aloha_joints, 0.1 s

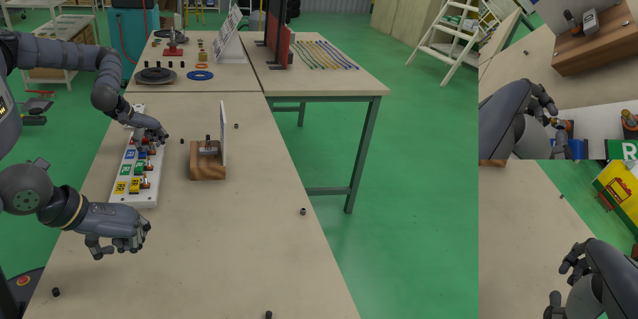R joints 94 107 -97 126 82 -47 6, 399 -419 124, 6 1 -100, 96 26 6, 15, tips 17 26 106, 17 68 108, 7 44 74, -10 40 66, -21 39 59. L joints 72 33 -93 124 31 -101 107, 466 97 40, 6 2 -100, -95 -31 -6, 12, tips 18 -28 107, 17 -66 108, 6 -43 74, -10 -40 66, -21 -39 60. Torso joints 654. Base. Camera 475 -926 621, 22 82 -52, 97 -24 3
[1.253, 0.572, -1.619, 2.171, 0.549, -1.771, 1.862, 0.12, 0.018, -0.028, 0.107, 0.017, -0.066, 0.108, 0.006, -0.043, 0.074, -0.010, -0.040, 0.066, -0.021, -0.039, 0.060, 1.636, 1.872, -1.701, 2.207, 1.440, -0.824, 0.107, 0.15, 0.017, 0.026, 0.106, 0.017, 0.068, 0.108, 0.007, 0.044, 0.074, -0.010, 0.040, 0.066, -0.021, 0.039, 0.059, 0.654, 0.000, 0.000, 0.000]

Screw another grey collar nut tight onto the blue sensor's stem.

[1.263, 0.572, -1.628, 2.171, 0.556, -1.767, 1.865, 0.12, 0.018, -0.027, 0.107, 0.017, -0.065, 0.108, 0.006, -0.044, 0.074, -0.010, -0.040, 0.066, -0.021, -0.040, 0.059, 1.637, 1.872, -1.700, 2.208, 1.440, -0.825, 0.107, 0.15, 0.017, 0.025, 0.107, 0.018, 0.067, 0.108, 0.007, 0.043, 0.073, -0.010, 0.040, 0.066, -0.021, 0.039, 0.059, 0.654, 0.000, 0.000, 0.000]
